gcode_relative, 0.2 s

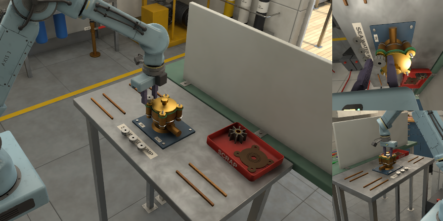R 564 -123 119, 0 0 -100, 99 14 0, 34. Base. Camera 31 -811 717, 52 61 -60, 78 -63 4

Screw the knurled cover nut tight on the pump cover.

G91 G1 X-3.0 Y7.1 Z-0.5 A0.0 B0.0 C25.1 S33.7
